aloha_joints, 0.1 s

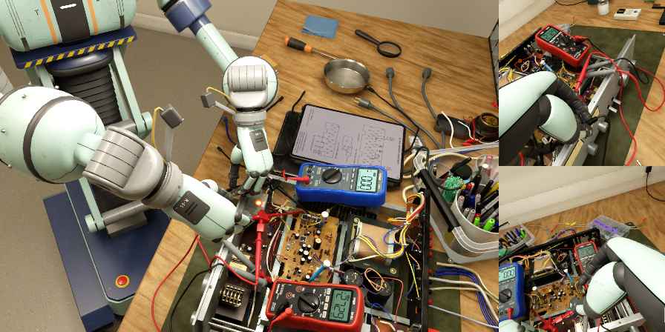R joints 97 0 -83 31 -67 62 -152, 714 93 313, -32 59 -74, 94 28 -19, 12, tips 15 28 124, 15 65 125, 6 43 74, -10 40 66. L joints 42 23 -20 108 36 -103 44, 577 171 166, -11 -30 -95, -99 -9 14, 4, tips 16 -38 125, 23 -56 125, 7 -58 126, -10 -43 56. Torso joints 371. Camera 1066 -112 879, -55 35 -75, 49 87 5
[0.725, 0.409, -0.342, 1.889, 0.631, -1.799, 0.760, 0.04, 0.016, -0.038, 0.125, 0.023, -0.056, 0.125, 0.007, -0.058, 0.126, -0.010, -0.043, 0.056, 1.695, 0.001, -1.442, 0.548, -1.174, 1.076, -2.654, 0.12, 0.015, 0.028, 0.124, 0.015, 0.065, 0.125, 0.006, 0.043, 0.074, -0.010, 0.040, 0.066, 0.371]

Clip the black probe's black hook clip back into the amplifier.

[0.724, 0.409, -0.342, 1.889, 0.631, -1.798, 0.760, 0.00, 0.017, -0.055, 0.118, 0.023, -0.048, 0.122, 0.006, -0.047, 0.121, -0.010, -0.043, 0.056, 1.695, 0.000, -1.442, 0.546, -1.174, 1.076, -2.654, 0.11, 0.015, 0.027, 0.124, 0.015, 0.065, 0.125, 0.006, 0.043, 0.074, -0.010, 0.040, 0.066, 0.371]
